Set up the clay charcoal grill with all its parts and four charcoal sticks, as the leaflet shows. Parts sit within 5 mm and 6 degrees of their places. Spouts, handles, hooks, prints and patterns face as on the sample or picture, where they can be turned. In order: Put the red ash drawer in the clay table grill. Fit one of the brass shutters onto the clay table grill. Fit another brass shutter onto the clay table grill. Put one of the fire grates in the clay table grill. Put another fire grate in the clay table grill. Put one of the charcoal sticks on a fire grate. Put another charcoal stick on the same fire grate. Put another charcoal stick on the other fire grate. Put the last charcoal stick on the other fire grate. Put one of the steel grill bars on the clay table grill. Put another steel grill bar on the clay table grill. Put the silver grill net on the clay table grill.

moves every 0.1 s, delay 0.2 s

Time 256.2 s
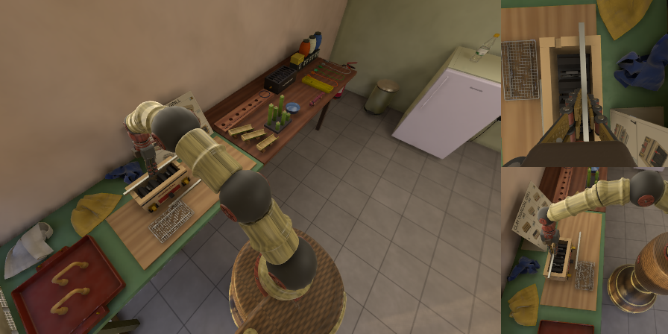C555 R377700387486598485425499566011e456583336

hold
hold
R502497500
hold
hold
R502498499
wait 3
R501499499
R501500499
R501501499
R501501499
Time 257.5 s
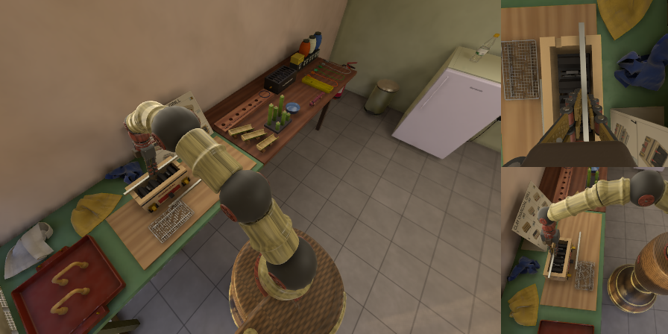C555 R377700387486598485425499566011e456583336

R502502499
R502503500
R502503500
R502502500
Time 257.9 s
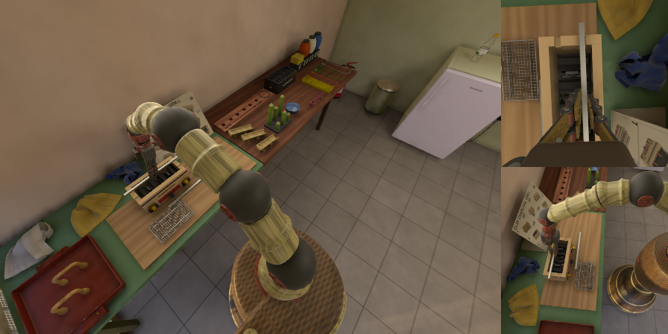C555 R377702387486598485425499566011e455584336

hold
hold
R501498500
hold
hold
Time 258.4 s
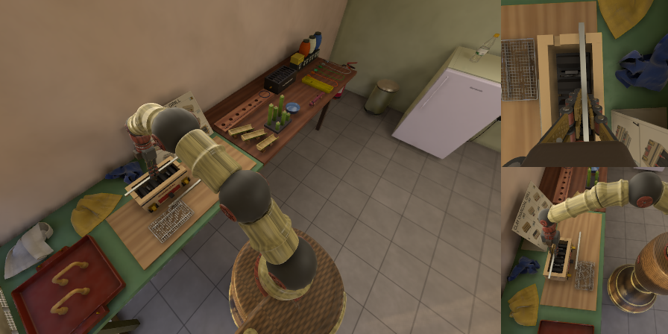C555 R377703387486598485425499566011e455584336

R502498499
R502498499500500500510
R502498499500500500505
hold
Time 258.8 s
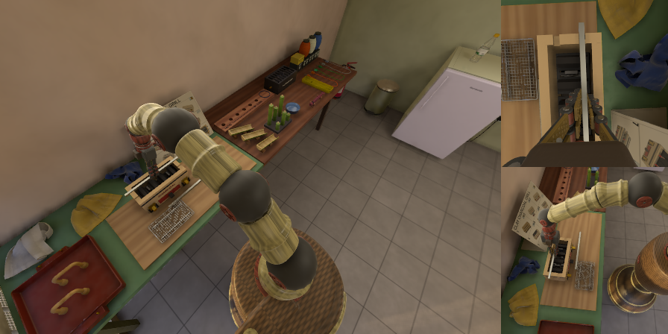C555 R377703387486598485425499566011e455584336

hold
hold
R501497500
R501495500
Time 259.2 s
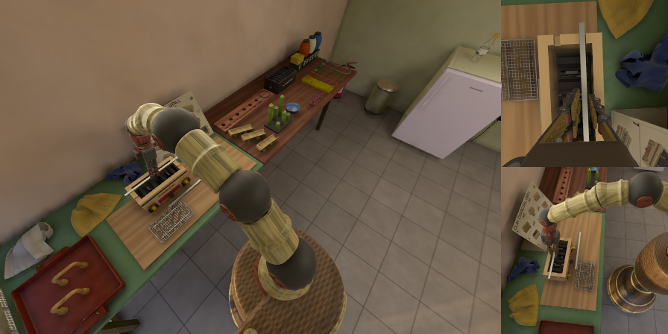C555 R377703387486598485425499566020e455584336

R502489499
R504483499
R509478500501500500500
R517478500502500499500
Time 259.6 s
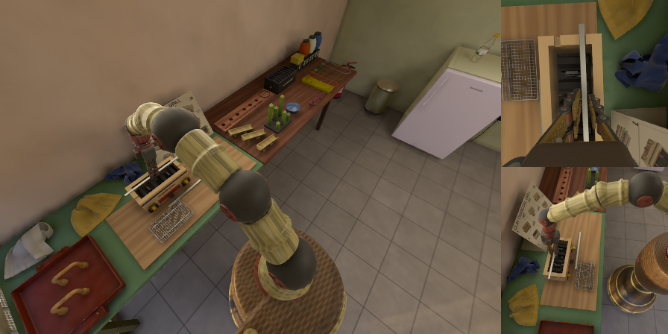C555 R377702387486598485425500566016e456583336

R527482500503500498500
R536486499503500497500
R545491499504500496500
R552495500505499495500
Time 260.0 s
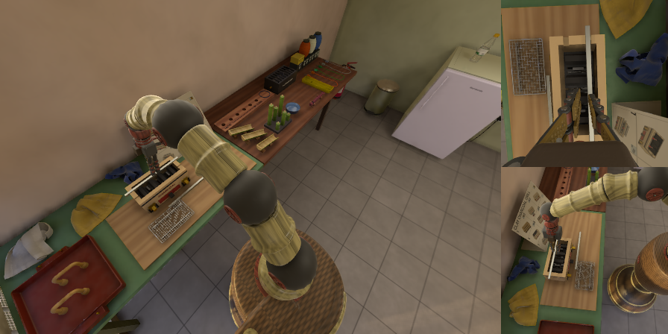C555 R383694387487598488425498566016e460576333

R556499500505499495500
R555499500505499495500
R549505500505500495500
R542512500504500495500
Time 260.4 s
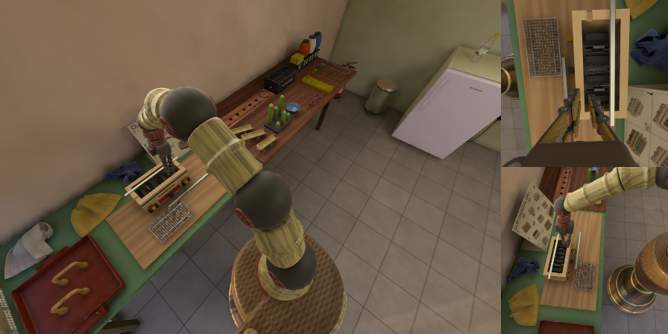C555 R402692387493600494424498565016e469566329

R531523500503500496500
R521531500
R512535499
R506533499
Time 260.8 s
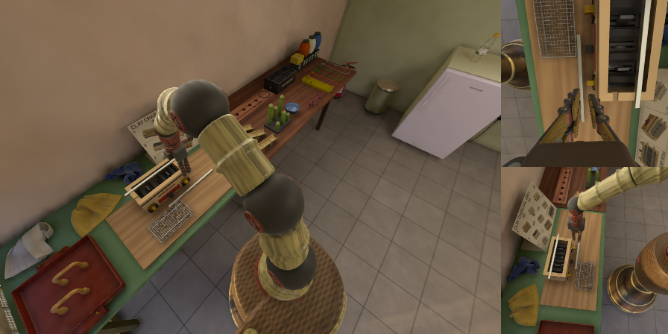C555 R419697387498600500424499565016e475562328

R503525500
R502516499501500500500
R502508499
hold
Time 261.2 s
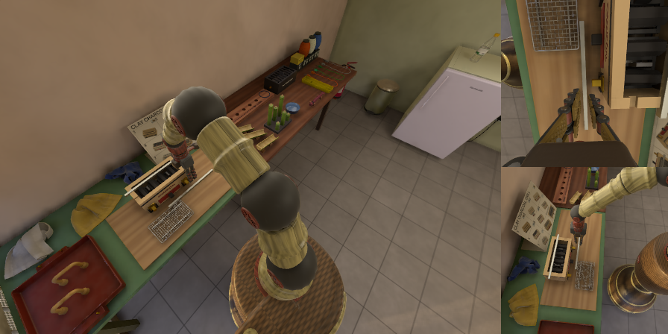C555 R422711387499600500424500565016e472569331

hold
hold
R500504500500499500511
R500511500
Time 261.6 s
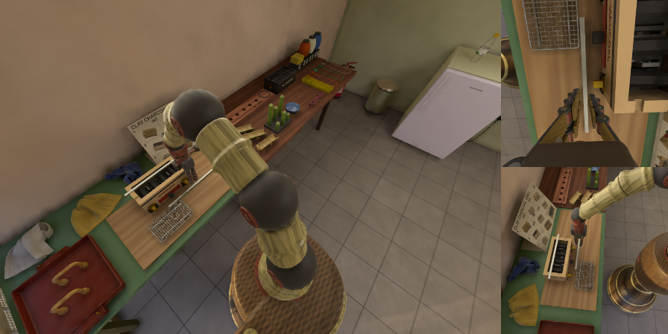C555 R422714387500600501424499565016e471570332

R500520499
R500525499
R501526499
R501521500
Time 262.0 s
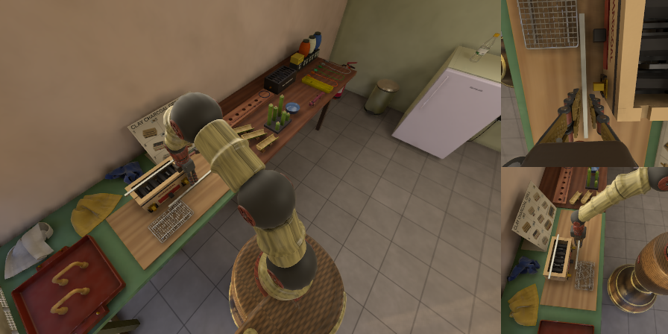C555 R421720387500600500424500564017e470573333

R501513500
R502506499
hold
hold
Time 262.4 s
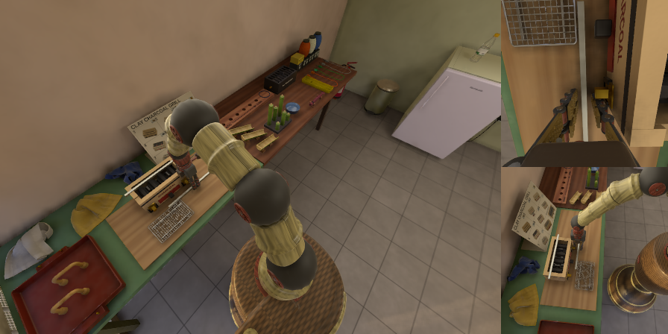C555 R421728386500600500424500565027e467579336

hold
hold
R501499500500500500473
hold
R501498500
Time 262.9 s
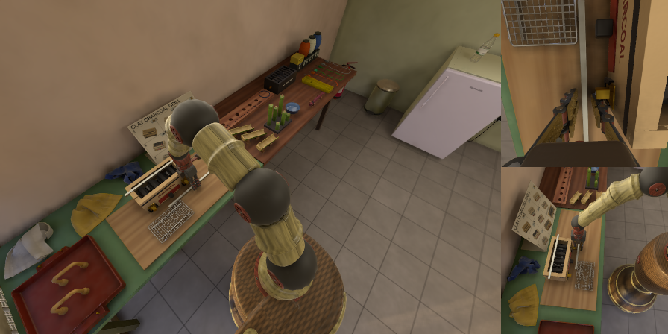C555 R421729386500600501424499565027e467579336

hold
hold
hold
hold
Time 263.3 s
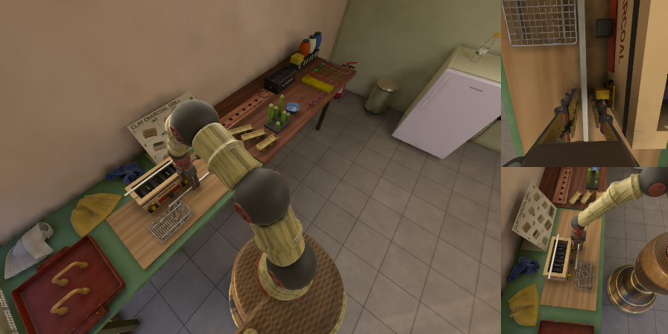C555 R421729386500600501424499565021e467579336

hold
hold
hold
R501498500
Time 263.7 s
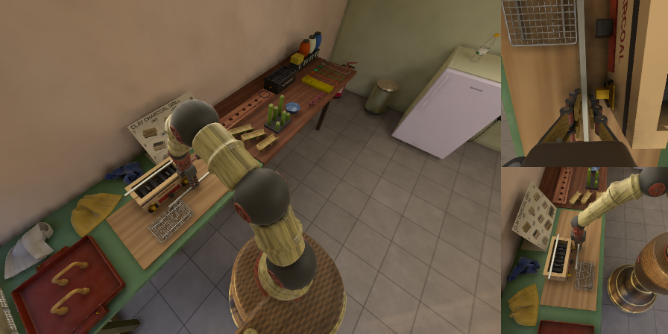C555 R421729386500600501424499565011e467579336

R501495500
R501491500
R501483500
R501475500
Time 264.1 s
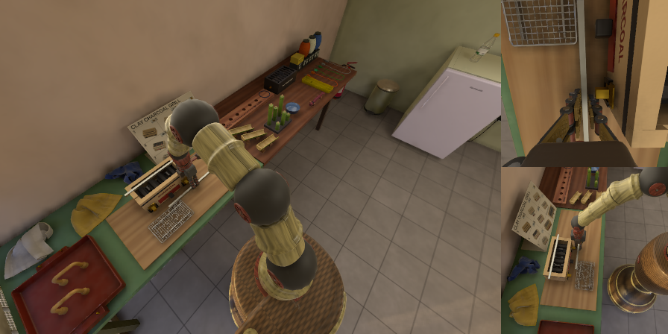C555 R421728386500600501424499565011e467579336

R501464500
R501456500
R498451499
R493453498
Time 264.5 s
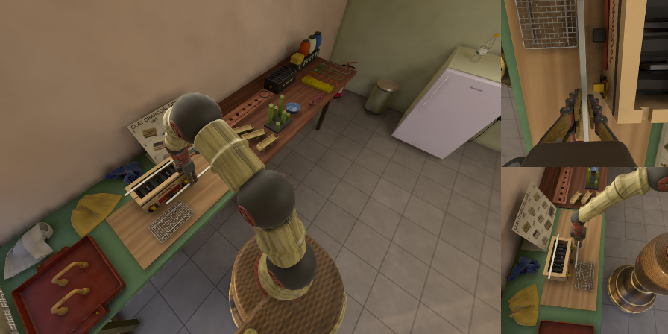C555 R421717386500600501424499565011e470573333

R483460497
R473470496499501500500
R461481494
R454491492500501500500
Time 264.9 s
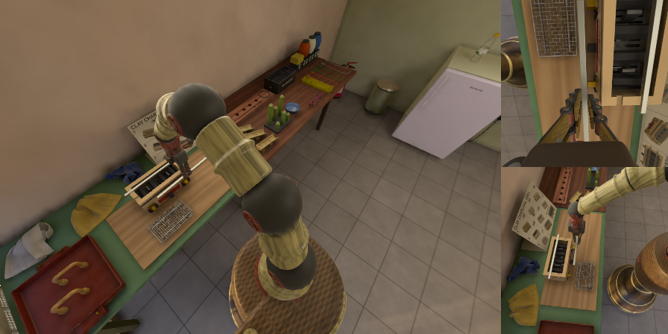C555 R416699386500600501424499565011e473564328

R453498491
R457503491
R467505493
R477506496
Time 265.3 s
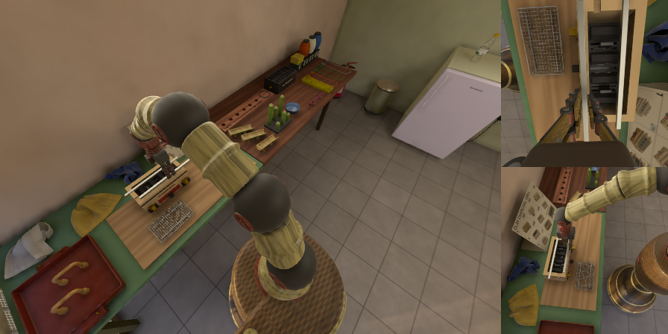C555 R398697383501600500425500566011e465567326

R488505498
R495505499
hold
hold
